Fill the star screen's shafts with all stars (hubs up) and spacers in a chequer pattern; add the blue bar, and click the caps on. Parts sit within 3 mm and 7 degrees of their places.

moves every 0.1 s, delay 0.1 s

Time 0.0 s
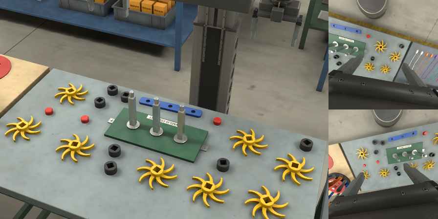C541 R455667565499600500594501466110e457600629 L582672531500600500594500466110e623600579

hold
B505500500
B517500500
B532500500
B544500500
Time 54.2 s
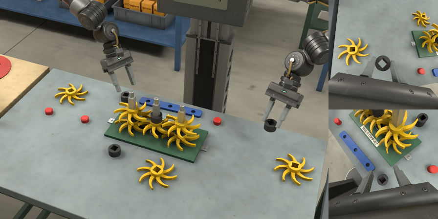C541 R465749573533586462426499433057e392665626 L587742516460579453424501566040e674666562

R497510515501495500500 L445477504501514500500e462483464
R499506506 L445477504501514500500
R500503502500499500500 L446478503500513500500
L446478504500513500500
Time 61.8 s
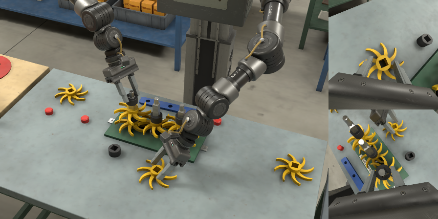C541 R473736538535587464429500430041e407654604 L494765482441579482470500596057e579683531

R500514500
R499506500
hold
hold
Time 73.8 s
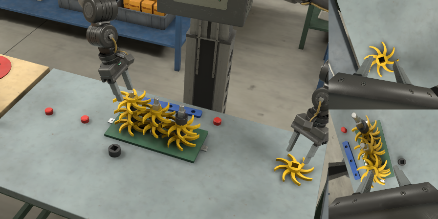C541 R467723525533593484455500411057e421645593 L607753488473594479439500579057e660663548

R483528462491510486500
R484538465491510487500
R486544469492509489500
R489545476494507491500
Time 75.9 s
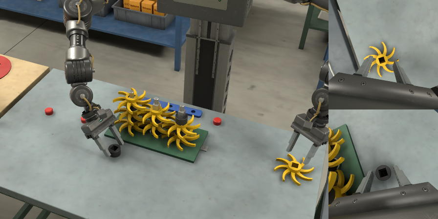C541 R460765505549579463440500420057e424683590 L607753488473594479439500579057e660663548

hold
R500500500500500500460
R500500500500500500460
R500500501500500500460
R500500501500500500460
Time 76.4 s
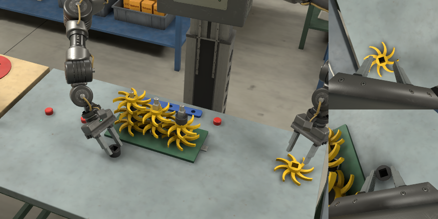C541 R460765505549579463440500420040e425683590 L607753488473594479439500579057e660663548

hold
hold
R500495500
R500488500
R500474500
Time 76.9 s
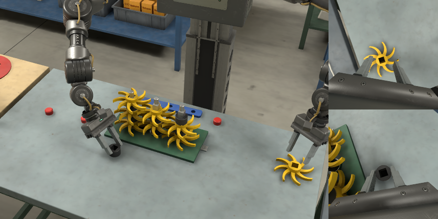C541 R460764506549579463440500420040e424682590 L607753488473594479439500579057e660663548

R501459501
R505448504500499500500
R514447509500498500500
R520448513500497500500
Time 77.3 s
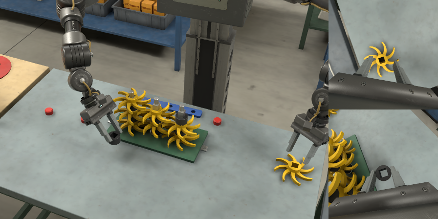C541 R462745507549579463441500420040e418670593 L607753488473594479439500579057e660663548

R524449515500497499500
R527454517500496499500
R533462521501495500500
R538468525501495500500
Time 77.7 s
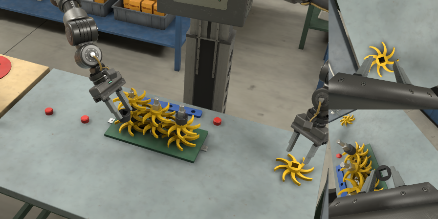C541 R473726514551579466445500417040e414660596 L607753488473594479439500579057e660663548

R542471527500495500500
R542478527500495499500
R540488526500495499500e505491497
R533499521500496500500
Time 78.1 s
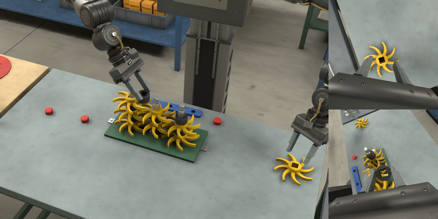C541 R487718524553579469449500414040e414655597 L607753488473594479439500579057e660663548

R522504514500497500500
R512505508
hold
hold
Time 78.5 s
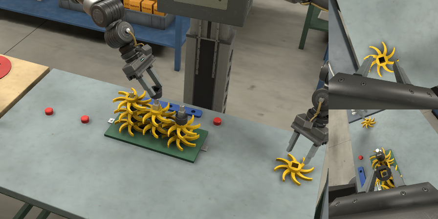C541 R495719529554579471452500412040e415655595 L607753488473594479439500579057e660663548

hold
hold
hold
R500506500 L500506500
R500512500 L500513500
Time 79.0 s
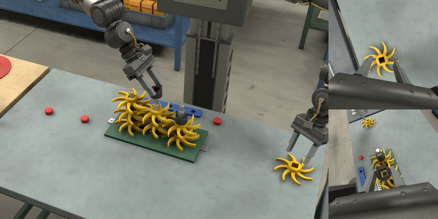C541 R495720529554579470452500412040e415655595 L607754488473594479439500579057e660663548

R500519500 L499522500
R500522500 L499527499
R500525500 L500524500
R500524500 L501516500
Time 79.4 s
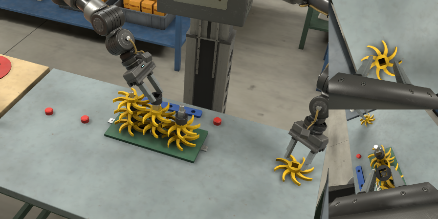C541 R495728529554579471452500412040e416661595 L607763488473594479439500579057e658668546

R500518501 L500507500
R500513501
R500506500
hold
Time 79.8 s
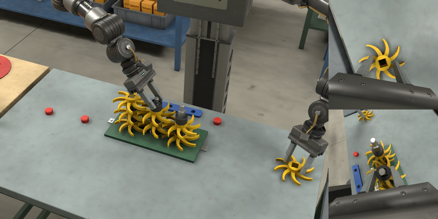C541 R495734529554578470452500412040e416664594 L607765488473594479439500579057e658669546

hold
hold
R500502500501499500517 L500500500500500500460
L500500500500500500460
L500500500500500500460
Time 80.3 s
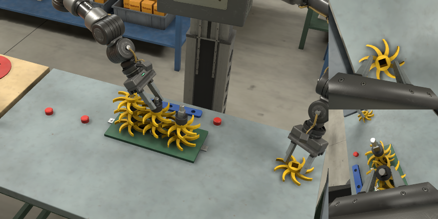C541 R495734529555578471453500412040e416665594 L607765488473594479439500579057e658669546

L500500500500500500460
L500500500500500500460
hold
R500499500
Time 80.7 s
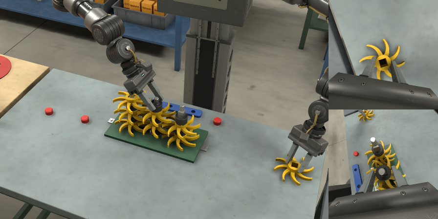C541 R495734529555579471453500412057e416665594 L607765488473594479439500579040e658669546

hold
R498495501500501500500 L499496501
R495490502 L497489501
R484484505500502501500 L489479503
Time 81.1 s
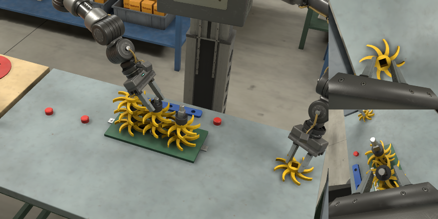C541 R495733529554579471452501412057e416664595 L607764488473594479439500579040e658668546

R468482510500503501500 L478470508
R455482514501505501500 L467466513
R447486516501506501500 L459466516
R446492517501506502500 L454470517501500500500
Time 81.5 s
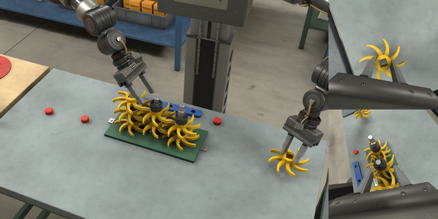C541 R484727532552580469449500414057e409660601 L600755490473594479439500579040e658664546

R446499516501506502500 L454473516e478483486
R447506516502506502500 L454473516
R447512516502506502500 L454473517
R448517516501506502500e484502530 L454473517
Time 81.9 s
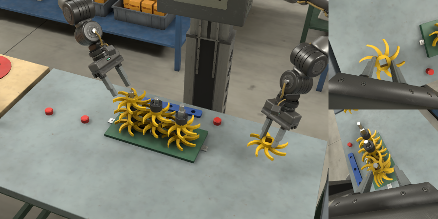C541 R460726539547581466441500419057e396659618 L579742498473594479439500579040e648657539

R448519516501506502500e484504530 L454473517
R448519515501506501500e488506528 L454472517
R449520515502506501500 L454473517
R449521515502506502500 L453473517500500500500e461477489
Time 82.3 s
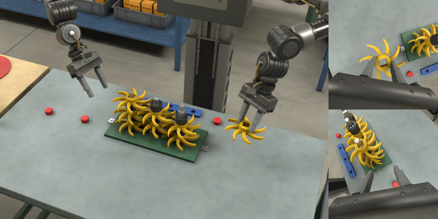C541 R439734545542583463434500424057e391661629 L561731504473594479439500579040e635650534

R449521516501506502500 L454474517
R449520516501506502500 L454475517
R449520516502506502500 L452478518
R449520515502506502500 L450482518
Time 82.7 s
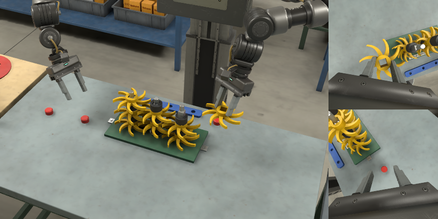C541 R421741550538584462429500429057e388663636 L544722510473594479439500579040e622644531

R449521515501506501500 L449488518
R452520514501506501500 L452495517
R457519513501505501500 L456500517
R468516510501504502500 L467504513e465498502
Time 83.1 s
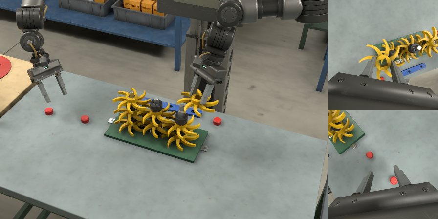C541 R399750556533586461423501436057e387667642 L522717518473594479439500579040e598640529

R480513506 L480507507
R490508503 L491507503
R497503501
L501501500
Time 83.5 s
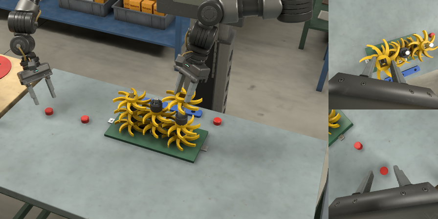C541 R391755558531586460421500438057e387669642 L514720520473594479439500579040e592640530

hold
hold
L500500500500499500500
hold
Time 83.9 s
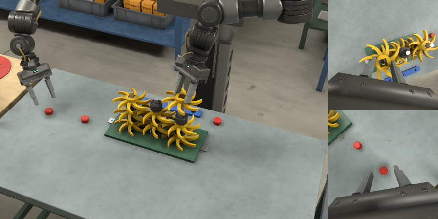C541 R391755559531587460421500438057e387669642 L514720520473594479439500579040e592640530

hold
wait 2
L501499501
hold
hold
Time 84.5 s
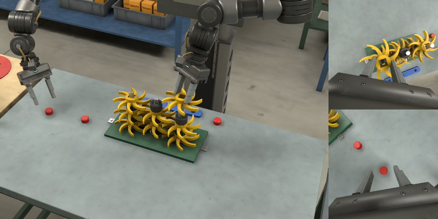C541 R391755559531587460421500438057e387669642 L514720520473594479438500579040e592640530

L501500500
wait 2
L500505500
L501512501
L501519501
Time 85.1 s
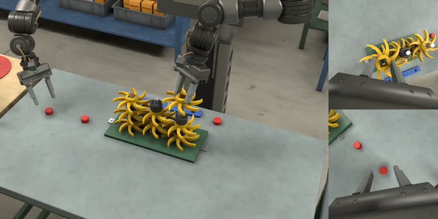C541 R391755559531587460421500438057e387669642 L515721520473594479438500579040e592642529

L500523500
L500524500
L500523500
L500518500
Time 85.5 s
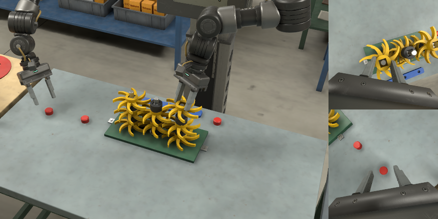C541 R391755558531587460421500438057e387669642 L515730521473594479438500579040e591648528

L501513500
L501506500
hold
hold
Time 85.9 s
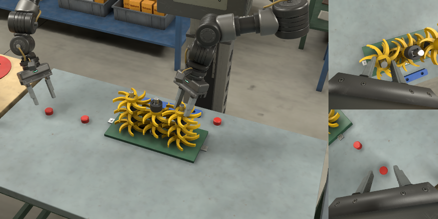C541 R391755559531587460421500438057e387669642 L515734521473594479438500579040e591651528

L501502500500501500517
hold
hold
L500501500
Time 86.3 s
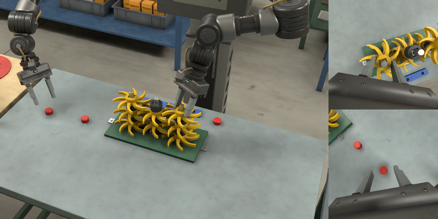C541 R391755559531587460421500438057e387669642 L515735521473594479439500579057e591651528

hold
hold
L500495501
L500489502
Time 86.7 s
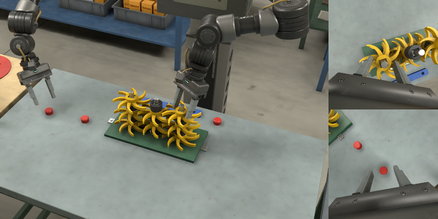C541 R391755559531587460421500438057e387669642 L515735521473594479439500579057e591651528

L499479507501504499500
L498470515502509497500
L496471523503514495500
L496482528503517494500
